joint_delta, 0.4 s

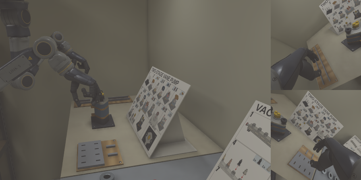R joints 15 -9 -16 131 1 -86 -5, 369 -173 1049, 0 1 -100, 99 11 0, 36, tips 15 22 124, 24 72 125, 6 72 125, -10 40 66, -22 39 59. L joints 66 0 -21 126 25 -97 -36, 344 346 1054, 0 0 -100, -100 0 0, 32, tips 15 -23 124, 24 -70 126, 6 -70 125, -10 -41 66, -21 -39 60. Torso joints 751. Base. Camera 379 -959 1308, 21 94 -27, 97 -22 -2

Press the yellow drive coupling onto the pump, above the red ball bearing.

R593479630521613480369501t500500500i500500500m500500500r500500500l501500500 L500500500500500500500501t500499500i500499500m500500500r500500500l500500500 B500500500
